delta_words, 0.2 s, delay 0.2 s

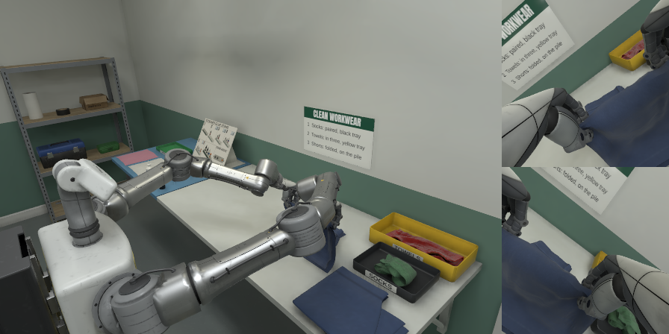R 248 704 1080, 2 100 2, 79 -3 61, 5, tips 17 43 133, 24 64 135, 6 65 135, -11 62 132. L 128 704 1236, 3 100 2, -79 3 -61, 5, tips 18 -44 132, 24 -65 135, 6 -65 135, -11 -63 132. Base. Camera 851, -2 38 92, 100 6 0

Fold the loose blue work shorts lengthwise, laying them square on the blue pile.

R right 1 up 2 near 1 close 4t501513495i499493498m500496499r500499500 L up 3 close 5t501488495i499509497m500503499r500501500 B500500500
